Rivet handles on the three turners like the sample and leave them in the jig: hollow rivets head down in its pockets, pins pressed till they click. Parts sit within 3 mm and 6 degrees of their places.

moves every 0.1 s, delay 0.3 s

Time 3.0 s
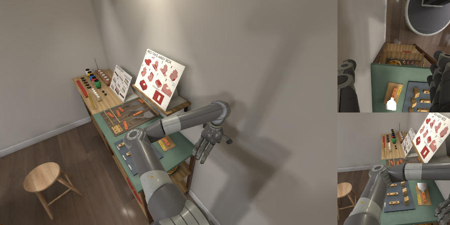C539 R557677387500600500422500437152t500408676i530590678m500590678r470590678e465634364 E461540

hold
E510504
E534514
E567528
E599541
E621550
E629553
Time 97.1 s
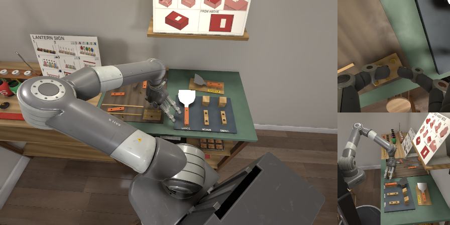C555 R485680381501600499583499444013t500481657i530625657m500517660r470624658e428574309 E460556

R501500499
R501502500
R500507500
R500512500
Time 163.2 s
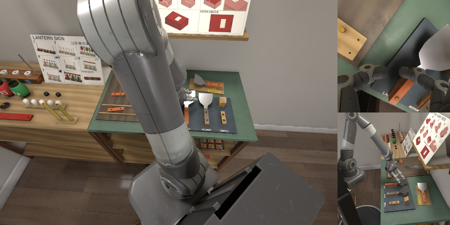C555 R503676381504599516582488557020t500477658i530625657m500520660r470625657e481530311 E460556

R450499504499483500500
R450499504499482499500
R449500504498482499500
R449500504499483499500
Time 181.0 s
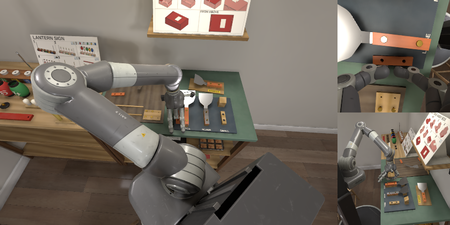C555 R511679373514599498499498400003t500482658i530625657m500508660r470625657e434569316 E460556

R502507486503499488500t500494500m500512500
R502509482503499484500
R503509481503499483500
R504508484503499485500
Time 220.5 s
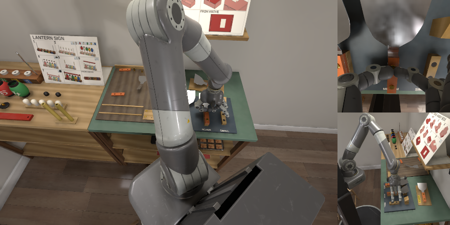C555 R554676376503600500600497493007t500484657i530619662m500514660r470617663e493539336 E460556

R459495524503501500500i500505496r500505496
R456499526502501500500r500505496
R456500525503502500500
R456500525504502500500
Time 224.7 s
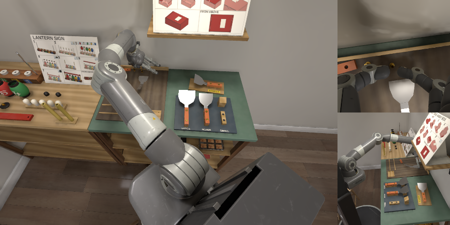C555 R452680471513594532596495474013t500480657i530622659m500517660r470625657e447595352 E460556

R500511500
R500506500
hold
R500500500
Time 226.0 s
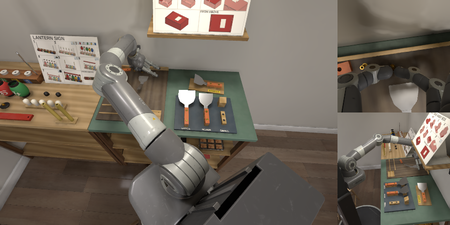C555 R452686471513594532596495474000t500486658i530621660m500510661r470625657e447598353 E460556

Rt500502499i500498501m500496498r500493506
Ri500499501r500492506
Ri500501499
Rr500495503
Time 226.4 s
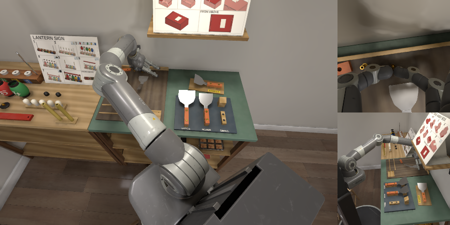C555 R452686471513594532596495474000t500486658i530618663m500509660r470622659e447598353 E460556

Ri500501499r500496503
Ri500498501
R499501500i500496503r500497502
hold
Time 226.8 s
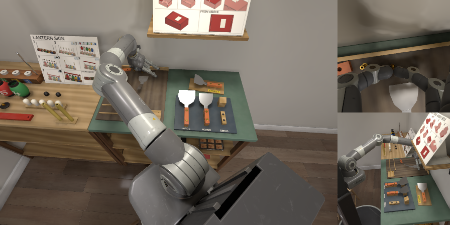C555 R452686471513594532596495474000t500486658i530616664m500509660r470614665e447598353 E460556

Ri500496503
R500500500
R500496498i500499500
R500489496500499499500
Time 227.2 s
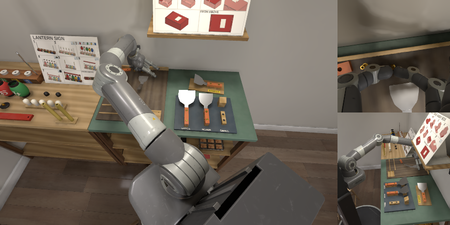C555 R451687471513594532596495474000t500486658i530613666m500509660r470610668e447598353 E460556

R499479488500498499500i500499500
R498471477500497499500
R500465467500495498500
R504464462499494498500
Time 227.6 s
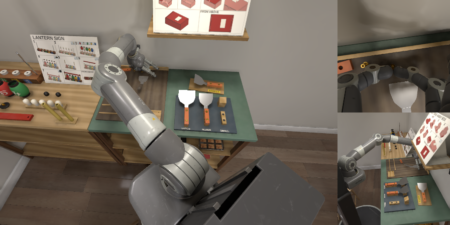C555 R452683470514594532597495475000t500486658i530611667m500509660r470610668e445594350 E460556

R512469461499494498500e494460465
R523477461499494498500e499462467
R533485463498494498500e506463473
R541492466498494498500
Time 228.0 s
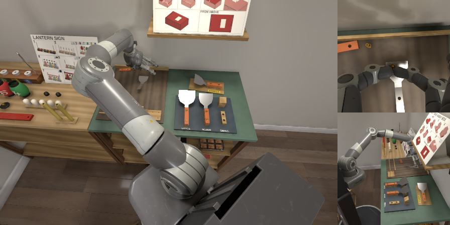C555 R452669455513593534598493482000t500486658i530610668m500509660r470610668e441576335 E460556

R545498468499495498500
R545500469499495498500
R545500470499494497500
R545500471500495497500
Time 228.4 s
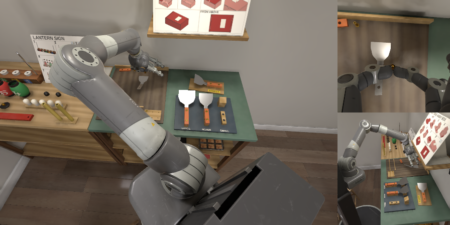C555 R468663439511593534599491492000t500486658i530610668m500509660r470610668e446560325 E460556

R545500470500495498500
R545500469499495498500
R545500470499495498500
R545500471500495498500
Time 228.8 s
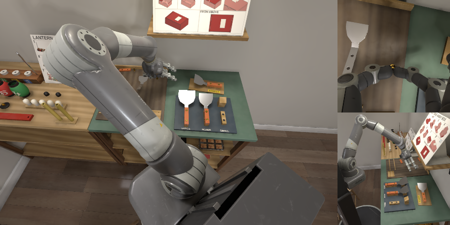C555 R487663426511593535599488501000t500486658i530610668m500509660r470610668e457546320 E460556

R544500471500495498500
R545500470499495498500
R545500470499495498500
R545500470500495498500
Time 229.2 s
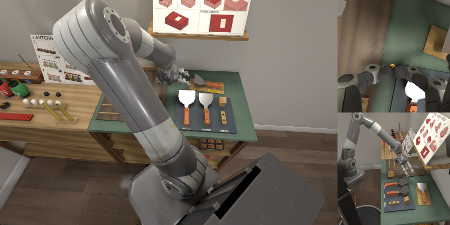C555 R510663411511593536598485510000t500486658i530610668m500509660r470610668e474535316 E460556

R545500470500495498500
R544500470500495498500
R544501471500495498500
R543500471500495499500e530494488
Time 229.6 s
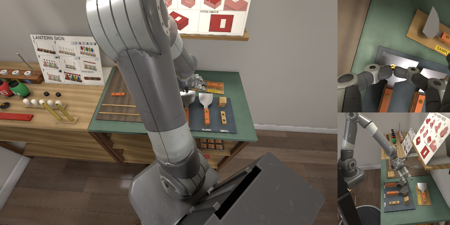C555 R529663397510592537597482518000t500486658i530610668m500509660r470610668e493527311 E460556

R544500471500494499500
R544501471500494498500
R545501471500495498500
R545501471500495498500
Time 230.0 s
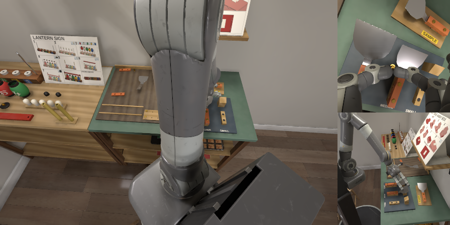C555 R549663384508592539594480527000t500486658i530610668m500509660r470610668e508524305 E460556

R543504471500495498500
R541508472500495498500
R536515477500494498500
R522527486500494498500
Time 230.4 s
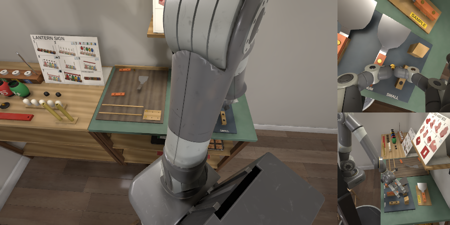C555 R568664371507591540591478534000t500486658i530610668m500509660r470610668e515524304 E460556

R509533494500495498500
R502527498500497498500
R500515499
R499506499
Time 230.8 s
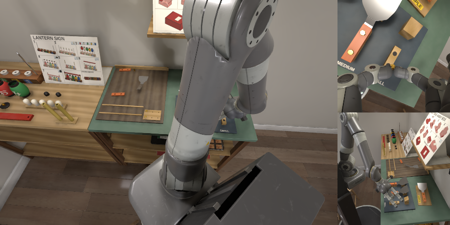C555 R578674364506591541588476541000t500486658i530610668m500509660r470610668e523529317 E460556

hold
R500500500
hold
R500501500
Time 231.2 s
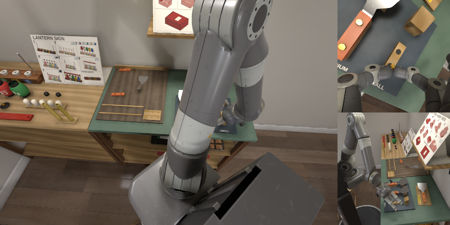C555 R579678364506591541587475542000t500486658i530610668m500509660r470610668e525531322 E460556

R499504500501500499500
R498506500
R499505500501500499500
R500503500
R500502499
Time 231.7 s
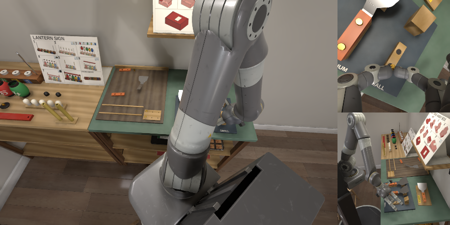C555 R578680364507591542587474542000t500486658i530610668m500509660r470610668e526531323 E460556

R499502499
R497501499
R497500499
R498500499
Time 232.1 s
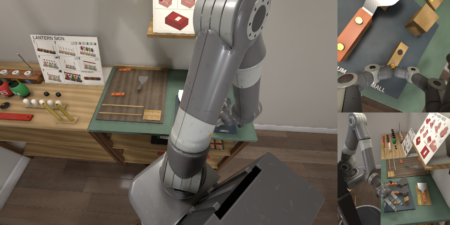C555 R578681364508590542587473542000t500486658i530610668m500509660r470610668e526532324 E460556

R500500500499500502500
R502501501497500506500t500503498m500498499
R503501502495500510500
R503501502494499512500
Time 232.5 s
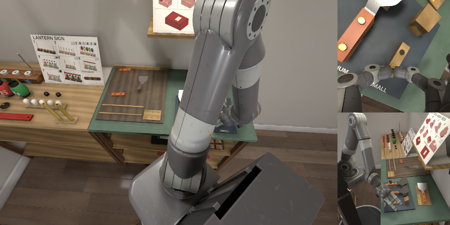C555 R577681364507591542587474542000t500486658i530610668m500509660r470610668e526532324 E460556

R503501501495500511500
R502501499497500507500
hold
hold
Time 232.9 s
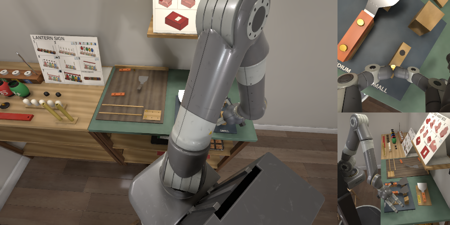C555 R578681364494593536590489543000t500486658i530610668m500510660r470610668e529535329 E460556

hold
Rt500501499m500498499
Rt500501500m500499500
Rt500499500m500501500
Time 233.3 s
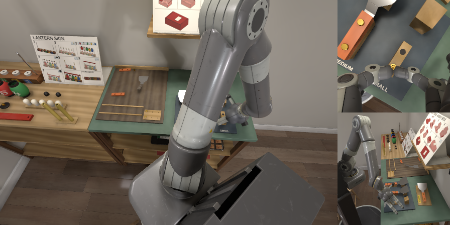C555 R578682364490593534590494543000t500486658i530610668m500510660r470610668e530536330 E460556

Rt500497500m500503500
Rt500496500m500504500
Rt500494500i500505497m500508500r500505497
Ri500510493r500509493
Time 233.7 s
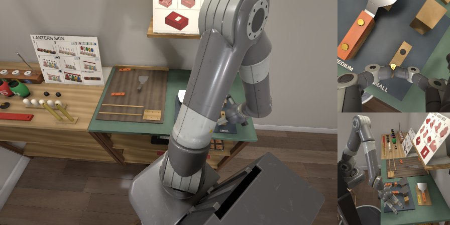C555 R578682364490593534590494543002t500485658i530610668m500510660r470610668e530536330 E460556

Rt500497500i500511492r500511492
Ri500509493r500509493
Rr500506495
Ri500503497
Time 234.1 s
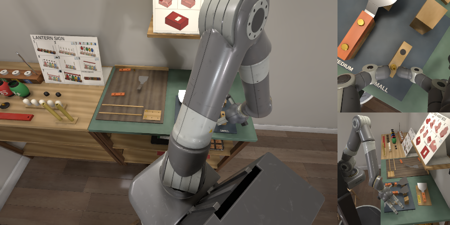C555 R578682364490593534590494543014t500480658i530618662m500518660r470618662e530536330 E460556

Ri500502498r500502498
hold
hold
R500492500t500501500m500499500
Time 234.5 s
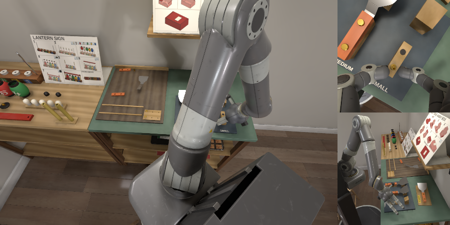C555 R578682364490593534590494543016t500480658i530624657m500518660r470624657e530536330 E460556

R499483501
R497472502501502500500
R492466505501504500500
R479471514501505501500
R465482524501505501500
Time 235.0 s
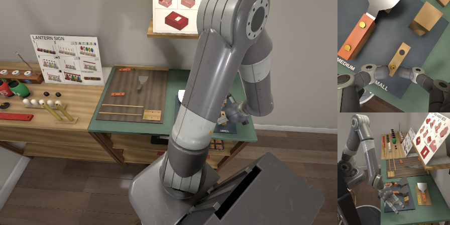C555 R578677364490593534590494543014t500480658i530624657m500518660r470624657e526532324 E460556

R458492530500504501500
R457498531501503501500
R457500531501503501500
R456500530501504501500
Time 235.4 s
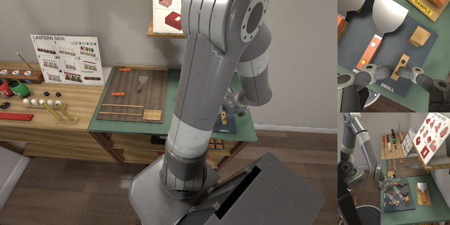C555 R567666372492593537593494536014t500480658i530624657m500517660r470624657e516526313 E460556

R456499530502504500500
R457499530502504500500
R457500530502504501500
R456500530501504501500
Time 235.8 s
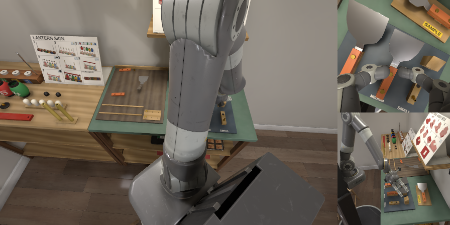C555 R548666386493592538595494531014t500480658i530624657m500517660r470624657e510526312 E460556

R457499530501503501500e476505509
R456499530502503501500
R457500531502504501500
R457500530502504501500
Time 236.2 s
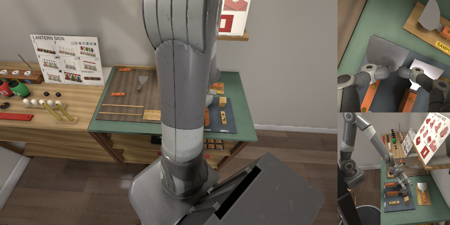C555 R529666399495592540597494525014t500480658i530624657m500517660r470624657e500527316 E460556

R456499530502504500500
R456499530502504500500
R457500530502504500500
R458500530502504501500
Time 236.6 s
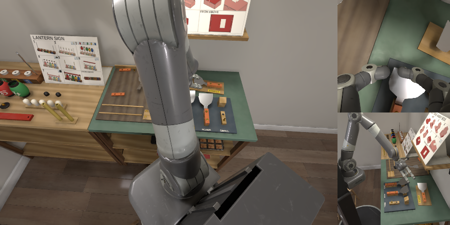C555 R510666413497591542598495519014t500480658i530624657m500517660r470624657e487532320 E460556

R457499530502504501500
R457499530502504500500
R456500530502503500500
R456500530502503500500
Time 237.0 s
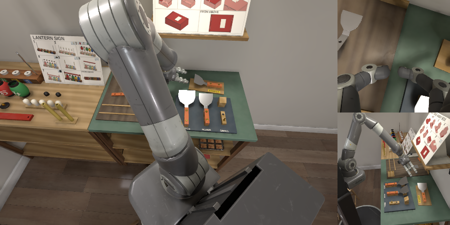C555 R491666426499590544599495512014t500480658i530624657m500517660r470624657e470540324 E460556

R458500530501504501500
R457500530501504501500
R457500531502504500500
R457500531503504500500
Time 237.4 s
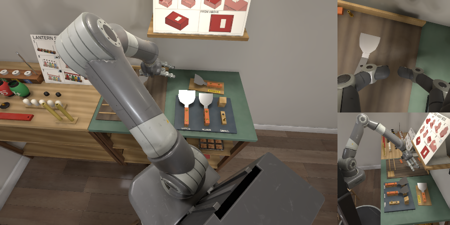C555 R471666440502589546600495506014t500480658i530624657m500517660r470624657e453553327 E460556

R457501530502503500500
R459503532502503500500
R463509534502504501500
R468516535502504501500
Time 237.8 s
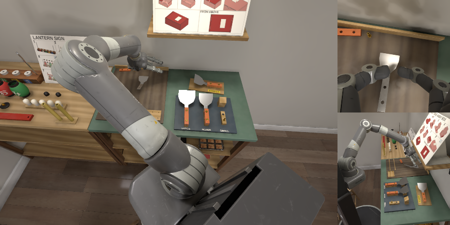C555 R453666454505588547600495499014t500480658i530624657m500517660r470624657e442569331 E460556

R482525532503504500500
R495530527503503501500
R501525518502502501500
R502516510
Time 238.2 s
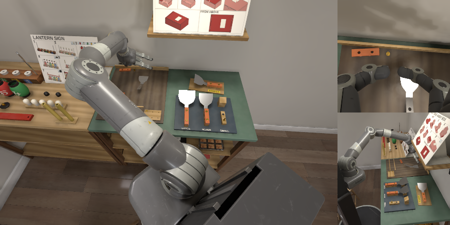C555 R437673470509587548600494492014t500480658i530624657m500517660r470624657e439589341 E460556

R501507503
hold
hold
hold
